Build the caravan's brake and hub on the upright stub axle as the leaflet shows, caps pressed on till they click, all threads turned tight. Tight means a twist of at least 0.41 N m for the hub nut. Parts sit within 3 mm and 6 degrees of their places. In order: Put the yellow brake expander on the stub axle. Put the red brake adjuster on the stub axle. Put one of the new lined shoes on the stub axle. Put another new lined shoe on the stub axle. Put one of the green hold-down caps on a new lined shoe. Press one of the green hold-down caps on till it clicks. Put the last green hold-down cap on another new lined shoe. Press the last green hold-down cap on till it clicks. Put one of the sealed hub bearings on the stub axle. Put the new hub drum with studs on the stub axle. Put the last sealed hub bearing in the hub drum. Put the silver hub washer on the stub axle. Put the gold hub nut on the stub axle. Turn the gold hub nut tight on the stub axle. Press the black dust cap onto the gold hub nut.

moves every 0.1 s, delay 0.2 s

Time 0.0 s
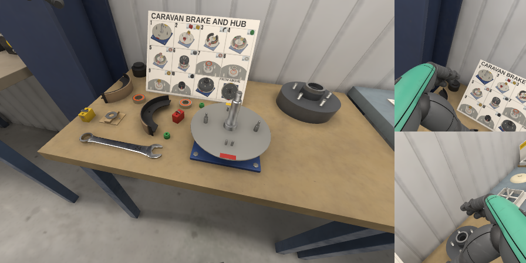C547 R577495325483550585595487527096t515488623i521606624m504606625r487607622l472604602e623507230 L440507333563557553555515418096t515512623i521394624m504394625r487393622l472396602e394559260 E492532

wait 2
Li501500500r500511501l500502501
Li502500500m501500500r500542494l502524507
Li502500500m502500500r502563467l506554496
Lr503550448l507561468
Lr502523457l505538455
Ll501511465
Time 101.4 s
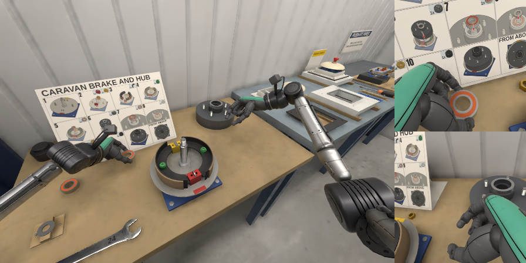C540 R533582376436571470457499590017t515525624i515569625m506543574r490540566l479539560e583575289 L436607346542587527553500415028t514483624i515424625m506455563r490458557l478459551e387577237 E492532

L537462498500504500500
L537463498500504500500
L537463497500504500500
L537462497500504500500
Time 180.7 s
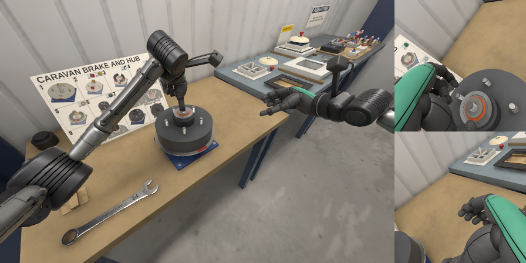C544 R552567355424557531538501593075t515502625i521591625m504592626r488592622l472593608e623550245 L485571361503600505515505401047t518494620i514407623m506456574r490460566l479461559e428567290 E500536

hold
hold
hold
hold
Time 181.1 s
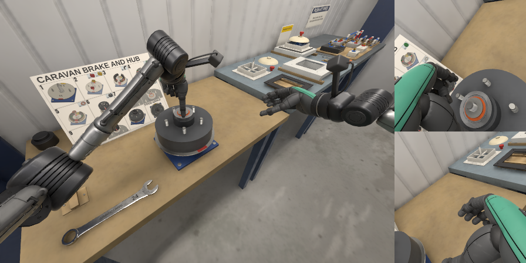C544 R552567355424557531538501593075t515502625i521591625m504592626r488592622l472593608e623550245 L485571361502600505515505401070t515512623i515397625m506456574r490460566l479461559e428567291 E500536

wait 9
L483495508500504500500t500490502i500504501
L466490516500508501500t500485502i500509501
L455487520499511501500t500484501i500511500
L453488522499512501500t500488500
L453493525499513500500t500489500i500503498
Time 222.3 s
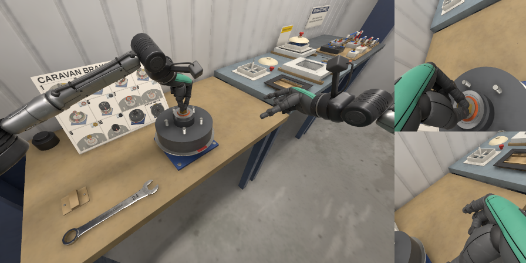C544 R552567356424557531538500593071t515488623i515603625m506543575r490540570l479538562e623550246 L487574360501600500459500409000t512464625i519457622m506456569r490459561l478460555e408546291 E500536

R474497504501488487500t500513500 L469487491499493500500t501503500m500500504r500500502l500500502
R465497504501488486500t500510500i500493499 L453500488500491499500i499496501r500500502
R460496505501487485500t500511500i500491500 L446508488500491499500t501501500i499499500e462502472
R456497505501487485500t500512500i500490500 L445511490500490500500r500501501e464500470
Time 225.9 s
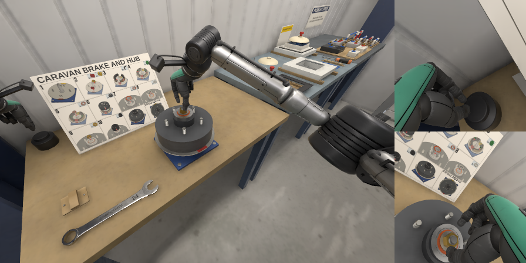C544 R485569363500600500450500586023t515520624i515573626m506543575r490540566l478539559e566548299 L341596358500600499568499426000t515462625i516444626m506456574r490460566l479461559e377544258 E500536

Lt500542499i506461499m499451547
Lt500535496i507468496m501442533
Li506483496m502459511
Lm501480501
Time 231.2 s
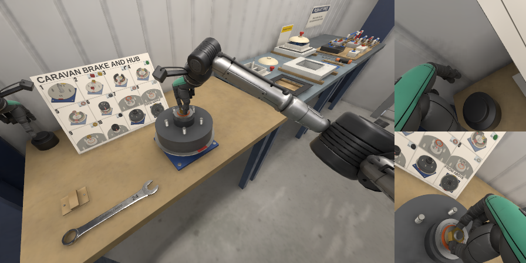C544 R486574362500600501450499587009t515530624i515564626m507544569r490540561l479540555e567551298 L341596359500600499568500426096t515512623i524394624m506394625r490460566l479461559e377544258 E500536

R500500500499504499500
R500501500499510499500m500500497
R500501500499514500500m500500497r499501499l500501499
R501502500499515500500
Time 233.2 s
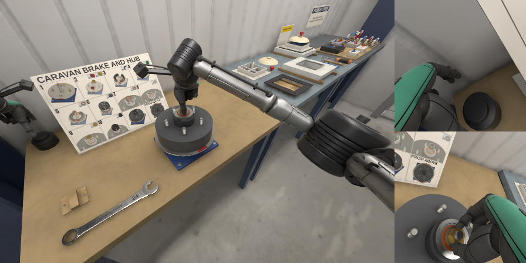C544 R486575363500600501491499600009t510530623i516563626m507545563r490543556l478542551e561550299 L341596359500600499568500426096t515512623i524394624m506394625r490460566l479461559e377544258 E500536

hold
R501501499499501500500
hold
R500501499
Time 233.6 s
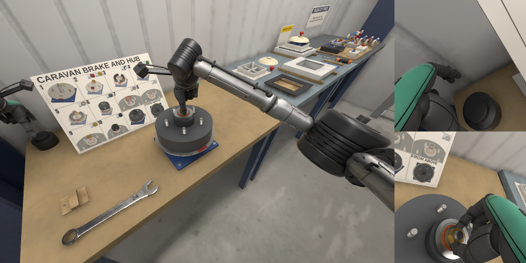C544 R486575363500600501491499600009t511530624i516563626m507545563r490543556l478542551e561550299 L341596359500600499568500426096t515512623i524394624m506394625r490460566l479461559e377544258 E500536

Rt516537482i508462480
hold
hold
hold
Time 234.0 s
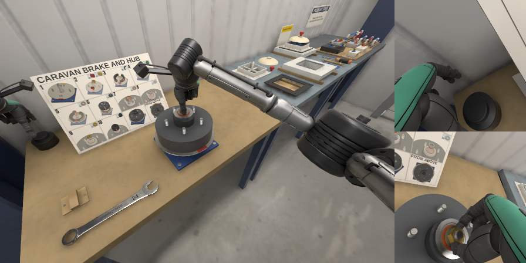C544 R486575362500600500492500600009t512530624i515563626m507545562r490543556l478542551e561550299 L341596359500600499568500426096t515512623i524394624m506394625r490460566l479461559e377544258 E500536

hold
hold
Rt516537482i508463481
hold
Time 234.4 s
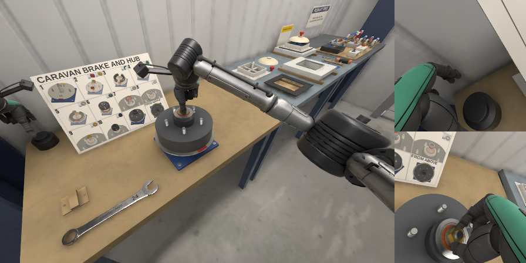C544 R486575362500600500491500600009t512530624i515563626m507545562r490543556l478542551e561550299 L341596359500600499568500426096t515512623i524394624m506394625r490460566l479461559e377544258 E500536

hold
hold
hold
hold
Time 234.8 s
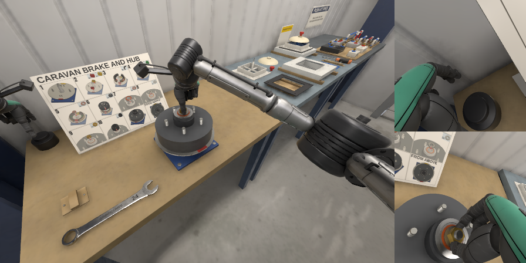C544 R486575363500600500491500600009t513530624i515563626m507545562r490543556l478542551e561550299 L341596359500600499568500426096t515512623i524394624m506394625r490460566l479461559e377544258 E500536

hold
Rt516537482i508463481
hold
hold
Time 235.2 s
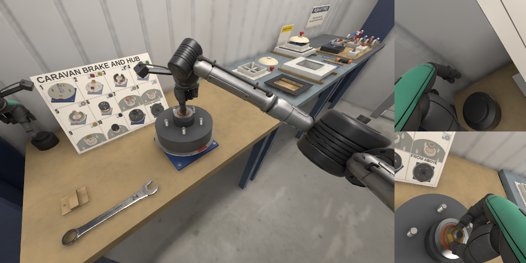C544 R486575363500600500492500600009t513530624i515563626m507545562r490543556l478542551e561550299 L341596359500600499568500426096t515512623i524394624m506394625r490460566l479461559e377544258 E500536

R499501499499505500500
R499501499499511499500e492495502
R499501499499515499500
R499501499499516500500
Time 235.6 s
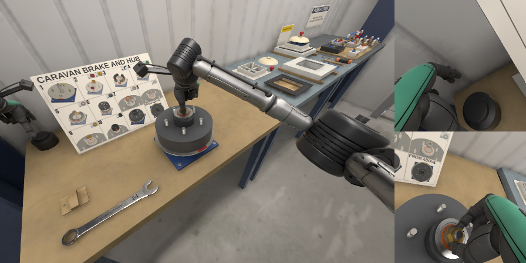C544 R486575363500600500496500600009t513530624i515563626m507545562r490543556l478542551e560550299 L341596359500600499568500426096t515512623i524394624m506394625r490460566l479461559e377544258 E500536

R500501499499516500500
R500501498500517499500t518538481
R500501498500514499500
R500501498499510500500
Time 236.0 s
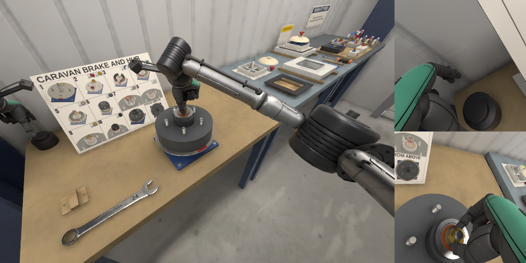C544 R486574363500600500519500598009t511530624i516563626m507545562r490543556l478542551e555548300 L341596358500600499568500426096t515512623i524394624m506394625r490460566l479461559e377544257 E500536

R500501498499508500500
R500499499500499500500
hold
hold
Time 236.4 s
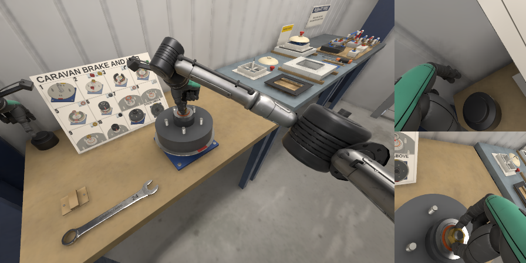C544 R486574363500600501527499596009t510530623i516563626m507545562r490543556l478542551e553548300 L341596358500600499568499426096t515512623i524394624m506394625r490460566l479461559e377544257 E500536

hold
hold
hold
hold
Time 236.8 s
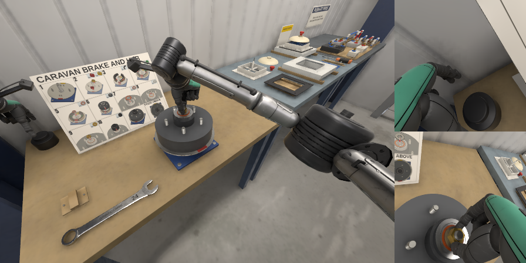C544 R486574363500600501523499597009t511530624i516563626m507545562r490543556l478542551e554548300 L341596358500600499568499426096t515512623i524394624m506394625r490460566l479461559e377544257 E500536

hold
hold
hold
hold
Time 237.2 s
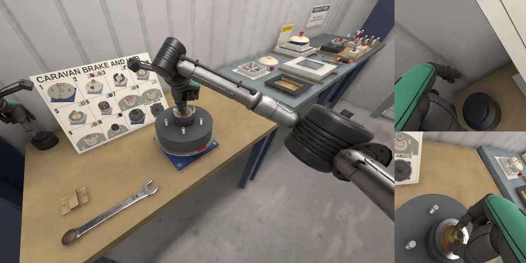C544 R486574363500600501523499597009t511530624i516563626m507545562r490543556l478542551e554548300 L341596358500600499568499426096t515512623i524394624m506394625r490460566l479461559e377544257 E500536

hold
hold
hold
hold
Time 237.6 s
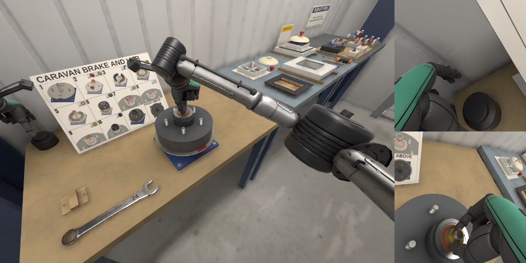C544 R486574363500600501523499597009t512530624i516563626m507545562r490543556l478542551e554548300 L341596358500600499568499426096t515512623i524394624m506394625r490460566l479461559e377544257 E500536

hold
hold
hold
hold
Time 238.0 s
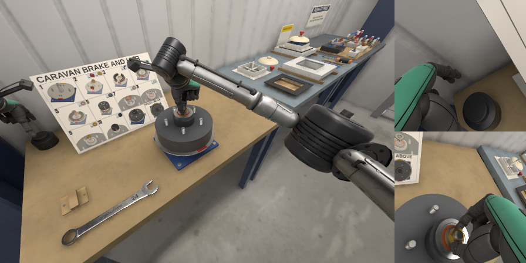C544 R486574362500600501523500597009t512530624i516563626m507545562r490543556l478542551e554548300 L341596358500600499568499426096t515512623i524394624m506394625r490460566l479461559e377544257 E500536

hold
hold
hold
hold
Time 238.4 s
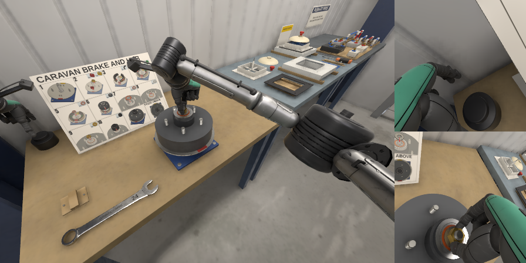C544 R486574362500600500523500597009t512530624i516563626m507545562r490543556l478542551e554548300 L341596358500600499568499426096t515512623i524394624m506394625r490460566l479461559e377544257 E500536

hold
hold
hold
hold
hold
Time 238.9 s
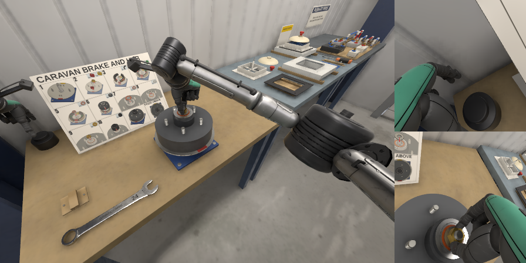C544 R486574362500600500523500597009t513530624i516563626m507545562r490543556l478542551e554548300 L341596358500600499568500426096t515512623i524394624m506394625r490460566l479461559e377544257 E500536

hold
hold
hold
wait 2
R500499499500505500500
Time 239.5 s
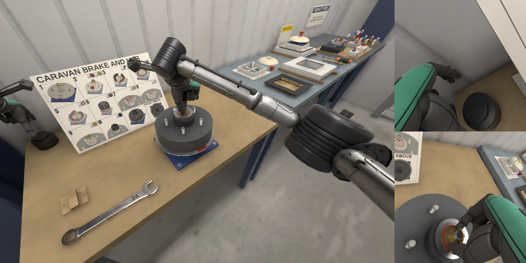C544 R486574362500600500523500597009t513530624i516563626m507545562r490543556l478542551e554548300 L341596358500600499568500426096t515512623i524394624m506394625r490460566l479461559e377544257 E500536

R500499499500509500500
R500500499500510499500
R500500499500510499500
hold
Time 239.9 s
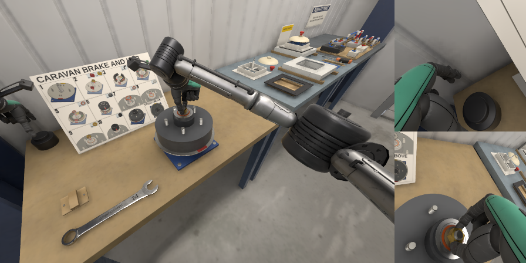C544 R486574363500600501530500595009t512530624i516563626m507545562r490543556l478542551e553548300 L341596358500600499568499426096t515512623i524394624m506394625r490460566l479461559e377544257 E500536

R500499499500499500500
hold
hold
hold
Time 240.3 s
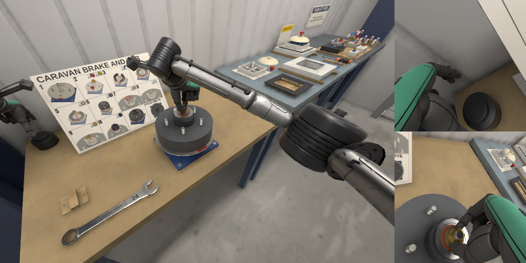C544 R486574363500600501532499595009t512530624i516563626m507545562r490543556l478542551e551548300 L341596358500600499568499426096t515512623i524394624m506394625r490460566l479461559e377544257 E500536

hold
hold
hold
hold
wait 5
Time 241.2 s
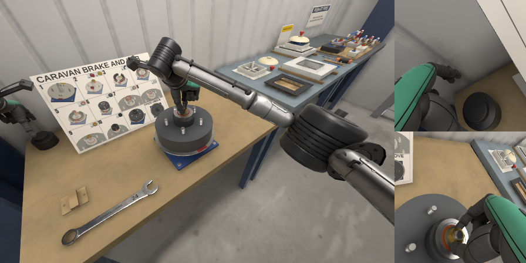C544 R486574363500600501532499595009t512530624i516563626m507545562r490543556l478542551e551548300 L341596358500600499568499426096t515512623i524394624m506394625r490460566l479461559e377544257 E500536

hold
hold
hold
hold
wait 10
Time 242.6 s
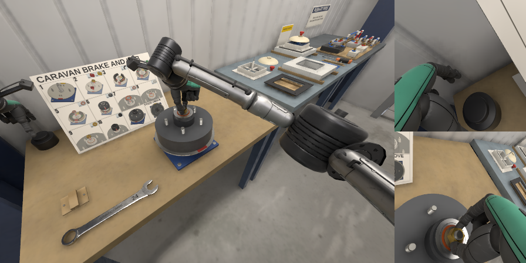C544 R486574363500600501532499595009t513530624i516563626m507545562r490543556l478542551e551548300 L341596358500600499568499426096t515512623i524394624m506394625r490460566l479461559e377544257 E500536

hold
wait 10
Rt513526490i504475490 Lt500491502i500508501m500504500
Rt503506499i500494499 Lt500490502i500513501m500510500
Rt500499500i499501500 Lt500491501i500507501m500512500
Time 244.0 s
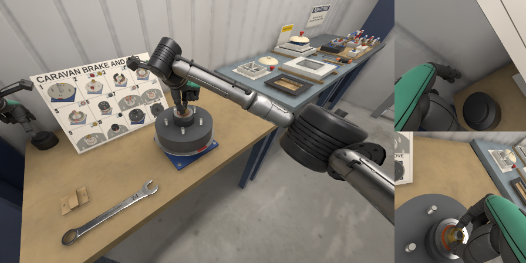C544 R486574363500600501532499595009t513530624i516563626m507545562r490543556l478542551e551548300 L341596358500600499568499426096t515512623i524394624m506394625r490460566l479461559e377544257 E500536

Rt500498500i499501500 Lt500495500i500505500m500511500
R500500500i499501499 Lt500496500i500503500m500505500
Rt501498500i500501500 Lt500499500i500501500m501500500
Rt501494500i499506499m500499503r500499502l500499501 Lt500492501i500503501m500503500r500500499l500500499
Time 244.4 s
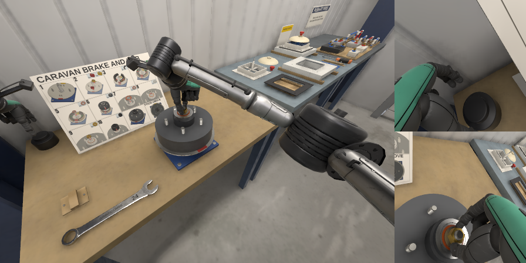C544 R486574363500600501533499595013t512528624i516566626m507545562r490543556l478542551e551548300 L341596358500600499568499426081t515501624i524405626m506406625r490460566l479461559e377544257 E500536

Rt502491500i499509499m500499507r500500504l501497503 Lt500499500i499500500m500501500r499500500l500500501
Rt502494500i500506499m500499508r500499504l501498505 Lt500493500i500504500m500504500r500500499l500500499
Rt502498500i500502500m500500506r500497504 Lt501487500i500507500m500507499r500500497l500500498
Rt501501500m499500505r500497504l500500502 L500503500t500500499i500501500m500503500r500500501l500500501
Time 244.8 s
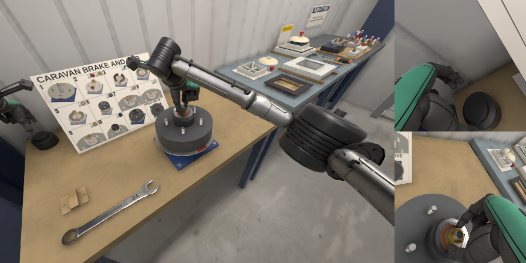C544 R486574363500600501533499594021t513522624i515571625m507544566r490543558l478540552e551548300 L341596358500600499568500426072t515496625i524409626m506409625r490460566l479461559e377544258 E500536

Rr500499504l500501503 L500515500t500499499i500503499m500504500l500500501
Rm500500502r500501503 L500525500i500502499r500500502
Rr500500502l500500503 L500527500501500500500i500504500
Rr500500502 L500521500
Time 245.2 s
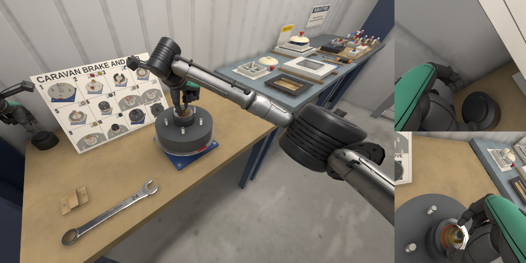C544 R486574363500600501533499594023t515520624i515573625m506543573r490540563l479539556e551548300 L341599359500600499568499426064t515492624i523412626m506414625r490460566l479461559e377544258 E500536

L500511499
hold
hold
Lt500496501i500503500m500504500
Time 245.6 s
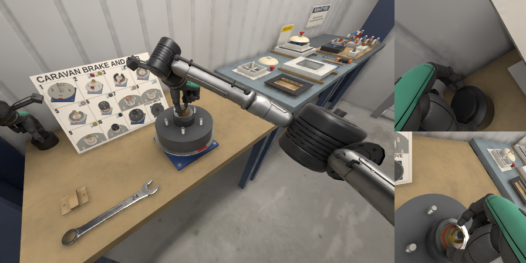C544 R486574363500600501533499594023t515520624i515573625m506543574r490540566l478539559e551548300 L341608358500600500568500426060t515491624i523416626m506416625r490460566l478461559e378547258 E500536

Lt500495501i500504500m500505500
Lt500495500i500504500m500505500
Lt500496500i500505500m500505500
Lt500496500i500505500m500505500
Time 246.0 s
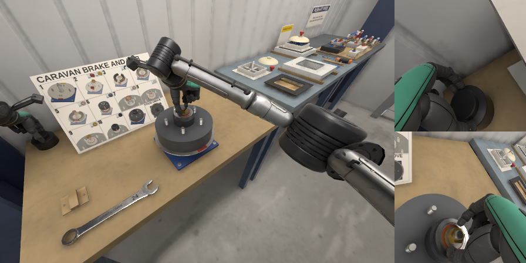C544 R486574363500600501533499594023t515520624i515573625m506543574r490540566l478539559e551548300 L341608358500600500568500426052t515487625i523419626m506420625r490460566l478461559e378547258 E500536

Lt500496500i500505500m500505500
Lt500501500i500506500m500501500
Lt500498500i500501500m500501500
Lt500489499i500504499m500504499r500499498l500500499
